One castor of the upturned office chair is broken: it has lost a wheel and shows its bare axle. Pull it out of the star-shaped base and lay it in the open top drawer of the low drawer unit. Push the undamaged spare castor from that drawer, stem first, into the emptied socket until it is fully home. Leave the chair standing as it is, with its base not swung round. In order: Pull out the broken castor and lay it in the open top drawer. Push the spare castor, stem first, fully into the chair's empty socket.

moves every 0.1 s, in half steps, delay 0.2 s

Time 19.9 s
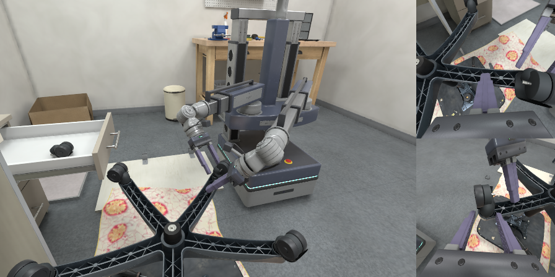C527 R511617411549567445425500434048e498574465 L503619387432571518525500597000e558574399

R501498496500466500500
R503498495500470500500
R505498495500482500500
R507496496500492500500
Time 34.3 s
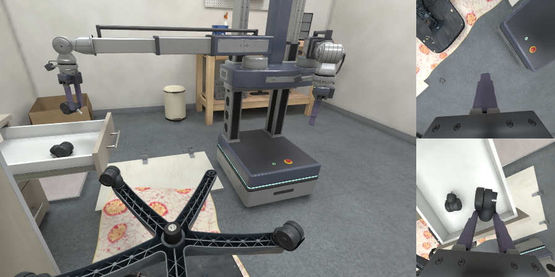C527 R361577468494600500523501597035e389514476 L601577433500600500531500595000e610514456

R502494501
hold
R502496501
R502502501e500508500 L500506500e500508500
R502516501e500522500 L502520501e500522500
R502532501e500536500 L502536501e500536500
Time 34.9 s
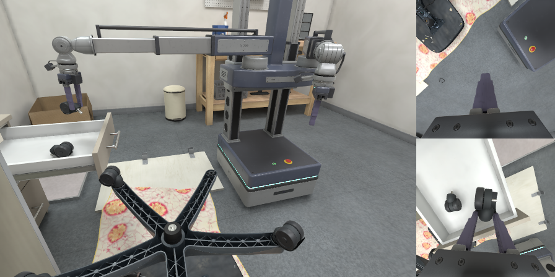C527 R362577468494600500523501597035e389514476 L601577433500600500531500595000e609514456

R500546500e498544499 L502548501e500544500
R500556500e498548499 L500558500e500548500
R501556498e498548499 L500560500e500548500
R502556499e500548500 L500560500e500548500
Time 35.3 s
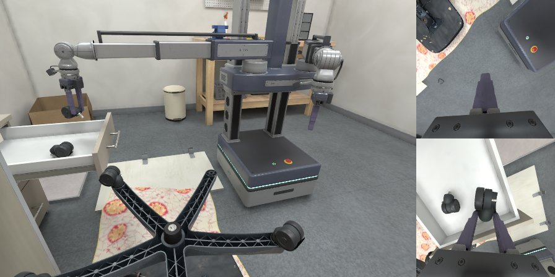C527 R362585468494600500523501597035e389523476 L601584433500600500531500595000e609523456

R502554501e500548500 L502558501e500548500
R502556501e499548502 L502560501e500548500
R500554500e499548502 L502558499e500548500
R502554501e500548500 L502558499e500548500
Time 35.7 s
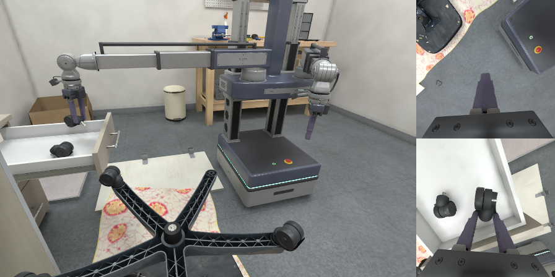C527 R362595468494600500523501597035e389533476 L601594433500600500531500595000e609533456

R502556501e500548500 L502560501e500548500
R502550501e500548500 L500554500e500548500
R500540500e500546500 L500544500e500546500
R500524500e500530500 L500528500e500530500
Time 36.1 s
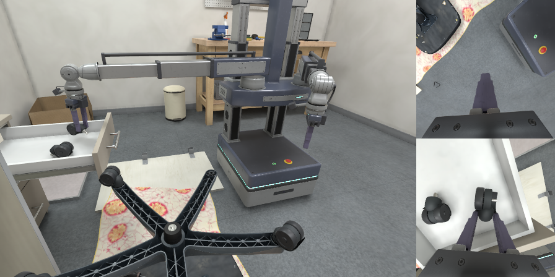C527 R362605468494600500523501597035e389543476 L601604433500600500531500595000e609543456

hold
hold
hold
hold
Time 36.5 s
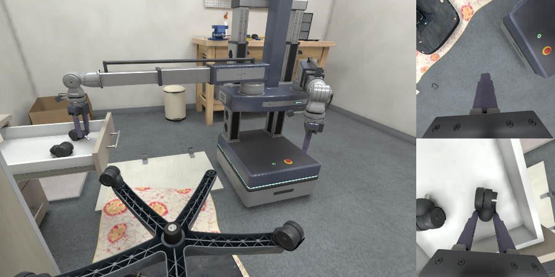C527 R362610468494600500523501597035e389547476 L601609433500600500531500595000e609547456

R502496499500498500513
hold
hold
R500496500
hold
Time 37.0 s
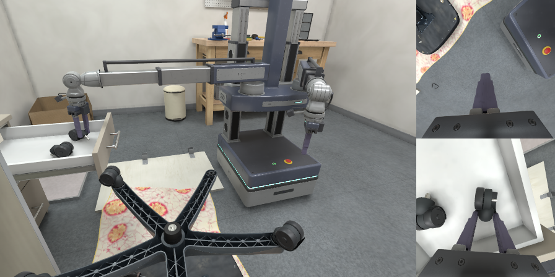C527 R362609468494600500522501598035e389546476 L601609433500600500531500595000e609546456

hold
hold
hold
R502492501 L502494501
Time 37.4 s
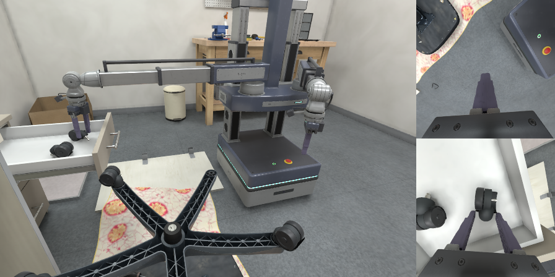C527 R362609468494600500522501598048e389546476 L601609433500600500531500595000e609546456

R502478501e501482502 L502480501e500482500
R502460501e499466502 L502464499e500466500
R500448500e500456500 L501450498e500456500
R500448500e500452500 L500450500e500452500
R500458500e500462500 L500462500e499462502
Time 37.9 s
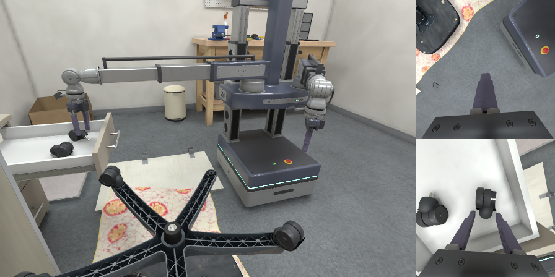C527 R362604468494600500522501598048e389541476 L601603432500600500531500595000e609541456

L502480501
hold
hold
hold
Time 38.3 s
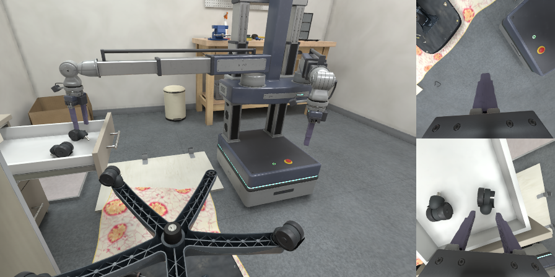C527 R362599468494600500522501598048e389536476 L601599433500600500531500595000e609536456

R502494501
hold
R501494488499498502532
R499494467500492506500
R494494436499486510500
R493492411500478515500
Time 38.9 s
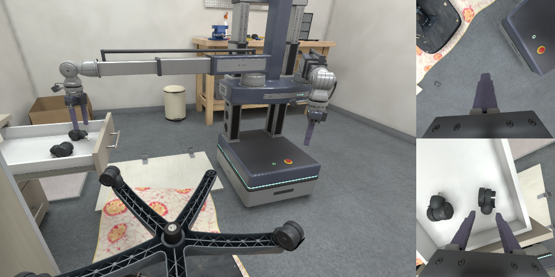C527 R361599465492600500520502598054e390536474 L601599433500600500531500595000e609536456

R491490392499474518500
R493488386499472518500
R492488397500476516500
R495490418499482512500
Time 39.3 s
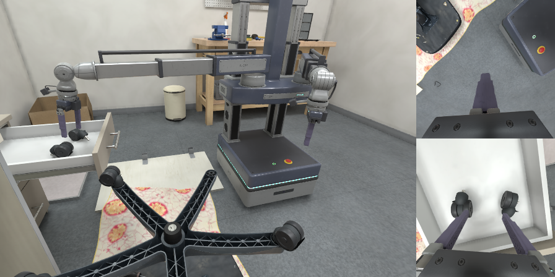C527 R360598445482598497503503600080e394536458 L601599433500600500531500595000e609536456

R497492448500488508500
R500492477
R502494494499498502500
hold
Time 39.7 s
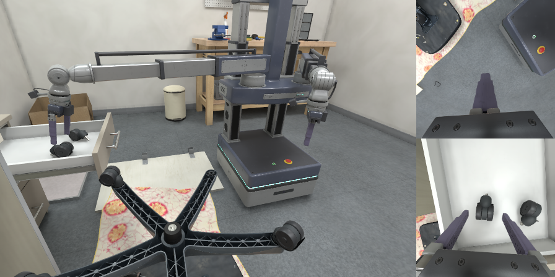C527 R359597433476597496494503600080e396536448 L601599433500600500531500595000e609536456

hold
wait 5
R499500502 L500502500
R499514502e498518501 L500516500e500518500
R500532500e498534501 L500534500e500534500
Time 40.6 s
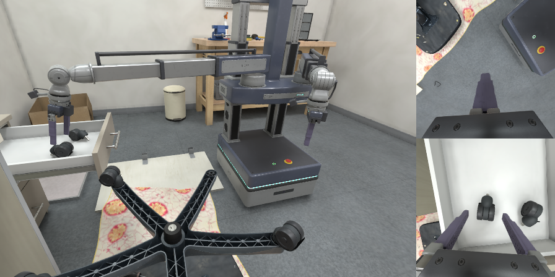C527 R359597433476597495493503600080e396536448 L601599433500600500531500595000e609536456

R502546499e498546499 L502550501e500546500
R502550501e496548499 L502554501e500548500
R502548501e498548499 L502550501e500548500
R500536500e500542500 L500540500e500542500
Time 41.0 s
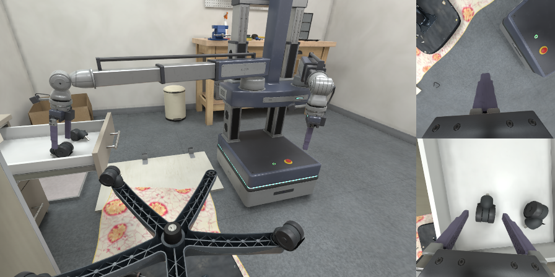C527 R359604434476597495494503600080e396544448 L601606433500600500531500595000e609544456

R500518500e500522500 L500522500e500522500
hold
hold
R502494501500500500495
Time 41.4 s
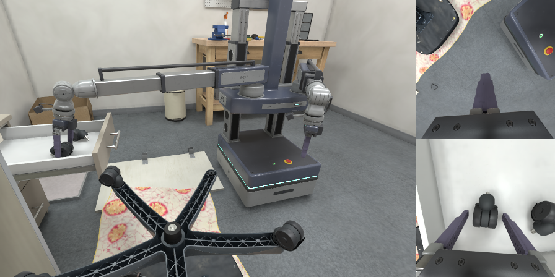C527 R359611434476597495494503600080e396550449 L601613433500600500531500595000e609550456

hold
R502494501500500500495
hold
R500494500500500500495
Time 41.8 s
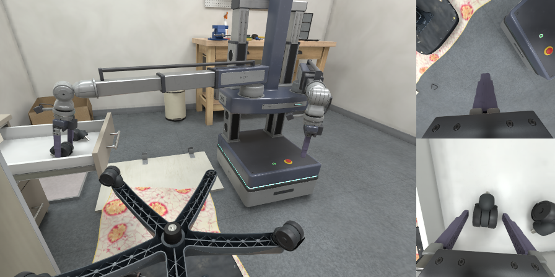C527 R359611434476597495494503600080e396550449 L601613433500600500531500595000e609550456

R500494500500500500495
hold
R502494501500500500495
hold
R502494499500500500495
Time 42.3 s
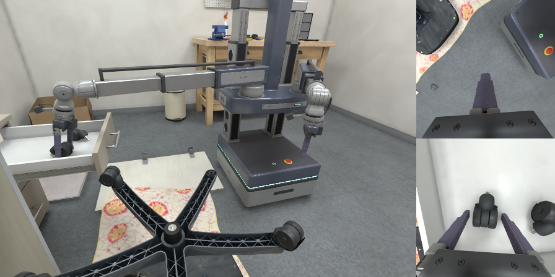C527 R359611434476597495494503600070e396550449 L601613433500600500531500595000e609550456

hold
R500494500
hold
R500494500500500500495
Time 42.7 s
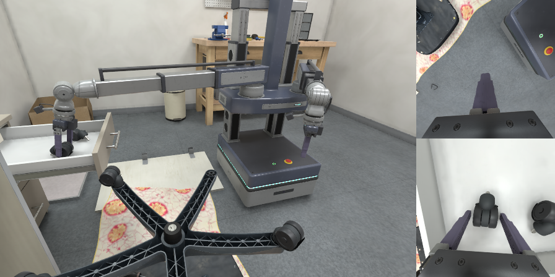C527 R359611434476597495494503600065e396550448 L601613433500600500531500595000e609550456

hold
R502494501500500500495
hold
R500494500500500500495
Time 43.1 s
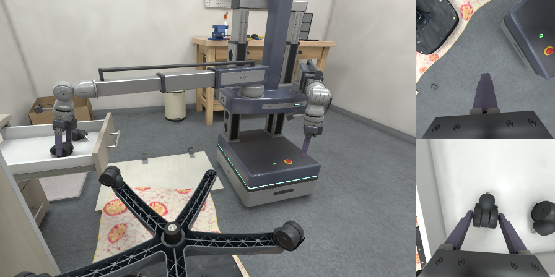C527 R359611434476597495494503600055e396550449 L601613433500600500531500595000e609550456

hold
R500496500500500500495
hold
R502496501
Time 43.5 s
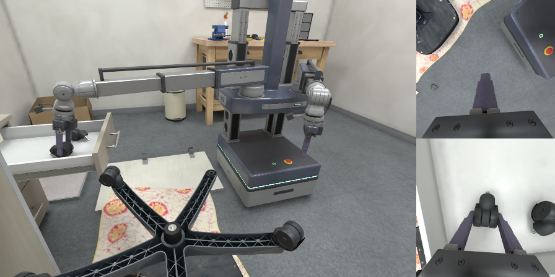C527 R359611434476597495494503600049e396550448 L601613433500600500531500595000e609550456

hold
R502496501500500500495
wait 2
R500492500 L502496501
R500486500e498490501 L502488501e500490500
R500480500e499484502 L502484501e500484500
R502482501e500488500 L500486500e500488500
hold
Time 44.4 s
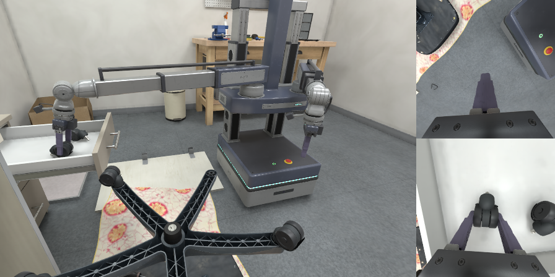C527 R359610434476597495494503600048e396548449 L601611433500600500531500595000e609548456

hold
hold
L502498501
R508494502
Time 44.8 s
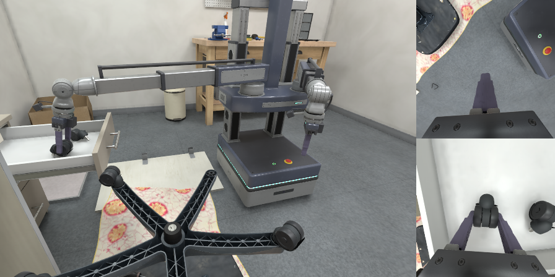C527 R359609434476597495494503600048e396548449 L601610433500600500531500595000e609548456

R530494512
R554494525
R568494532
R565494530
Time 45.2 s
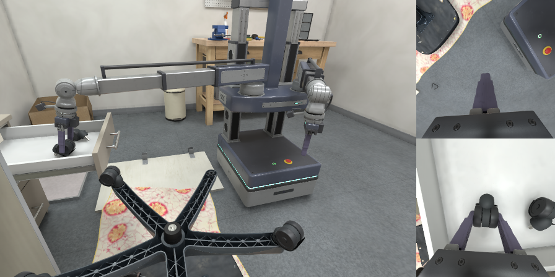C527 R364609436476597495494503600048e402548451 L601610433500600500531500595000e609548456

R540494519
hold
hold
hold
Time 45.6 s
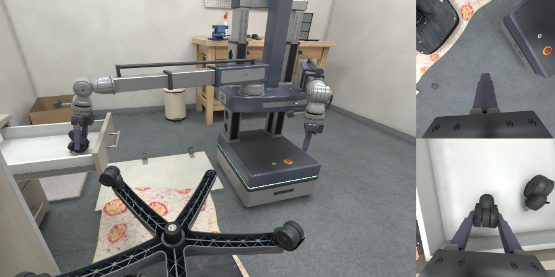C527 R373609440475597495494503600048e410548455 L601610433500600500531500595000e609548456

hold
R502498501 L500502500
R502506501e500510500 L500508500e500510500
R502510501e498514499 L502512499e500514500
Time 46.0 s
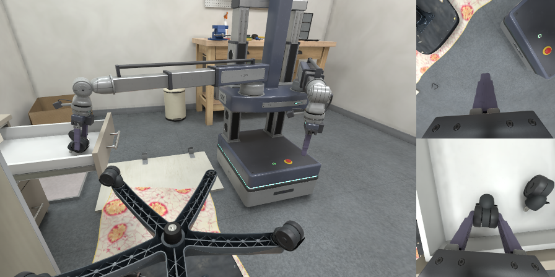C527 R372609440476597495494503600048e410548455 L601610433500600500531500595000e609548456

R500506500e498510499 L502510499e500510500
hold
hold
hold
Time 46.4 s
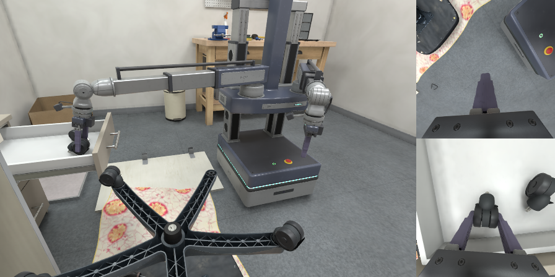C527 R372611440476597495494503600048e410550455 L601612432500600500531500595000e609550456

R502496501500500500518
hold
hold
hold
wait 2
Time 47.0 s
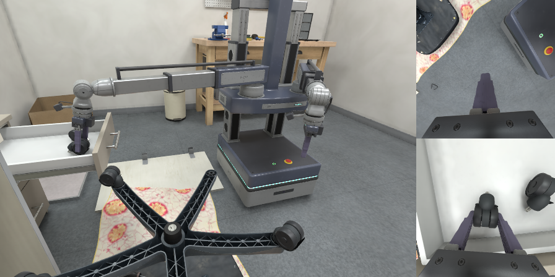C527 R372611440476597495494503600058e410550455 L601612432500600500531500595000e609550456

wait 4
R501496498
hold
hold
hold
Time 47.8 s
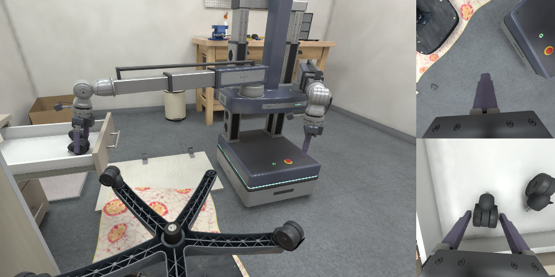C527 R372611440476597495494503600066e410550455 L601612432500600500531500595000e609550456

R502492501 L500494500
R502480501e500484500 L500482500e499484502
R502462501e500468500 L502464501e499468502
R502448501e500456500 L502450501e499456502
R500444500e500452500 L502448501e500452500
R501452498e498458499 L500456500e500458500
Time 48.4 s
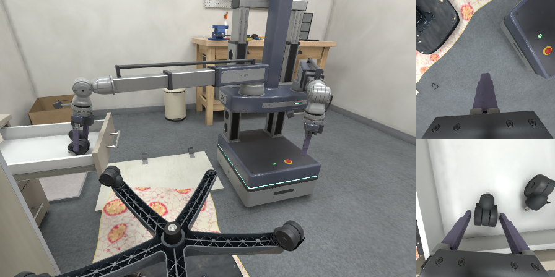C527 R373608440476597495494503600066e410547455 L601609432500600500531500595000e609547456

R500468500e498472499 L500472500e500472500
R502486501
hold
L502500501
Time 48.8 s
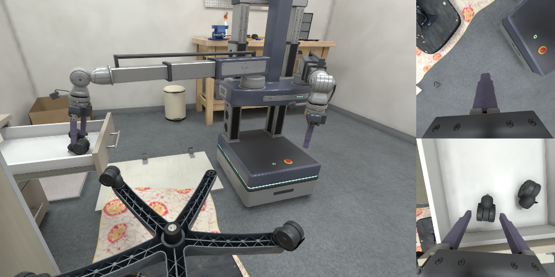C527 R372599440476597495494503600066e410538455 L601601433500600500531500595000e609538456

hold
hold
R465500499504500493478
R435502497508500486500
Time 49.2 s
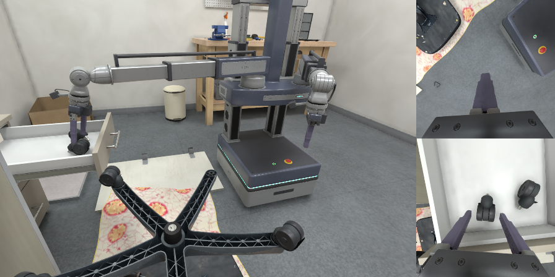C527 R373599440476597495494503600066e410538455 L601601433500600500531500595000e609538456

R441502497
R478498498502500494500
hold
hold
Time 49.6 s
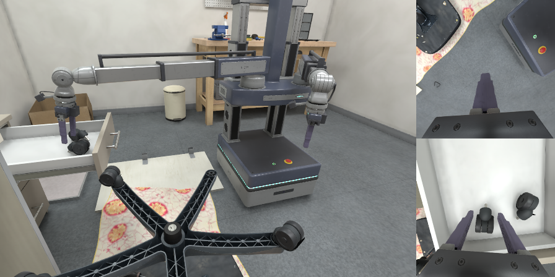C527 R363600439483598499494500600048e396538452 L601601433500600500531500595000e609538456

hold
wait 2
R500500500 L500504500
R500514500e498518499 L500516500e500518500
R500530500e498534499 L500532500e500534500
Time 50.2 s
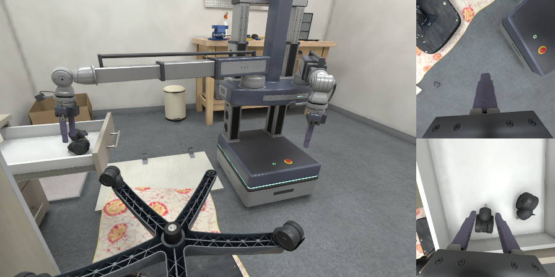C527 R363600440483598499494500600044e397538452 L601601433500600500531500595000e609538456

R500540500e500544500 L502544501e500544500
R502538501e500544500 L502542501e500544500
R502524501e500530500 L502528501e500530500
hold
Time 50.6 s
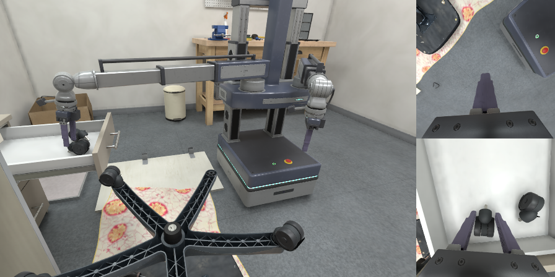C527 R363607440483598499494500600044e396546452 L601608433500600500531500595000e609546456

hold
hold
hold
R500496500500500500460
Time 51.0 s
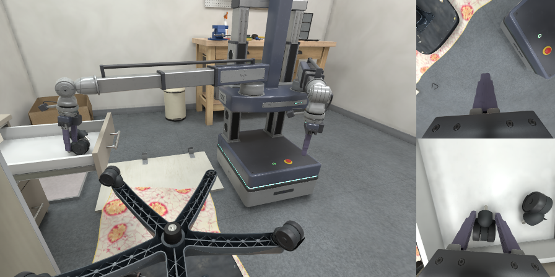C527 R363609440483598499494500600044e397547452 L601610433500600500531500595000e609547456

R500496500500500500460
R500496500500500500460
hold
R502496501500500500460
hold
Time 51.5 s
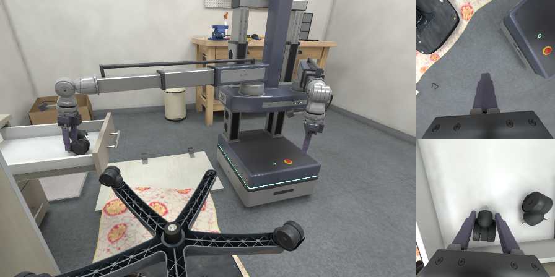C527 R363609440483599499494500600036e396547452 L601610433500600500531500595000e609547456

hold
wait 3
R500492500 L500496500
R500482500e501488498 L500486500e500488500
R502466501e501472498 L500470500e500472500
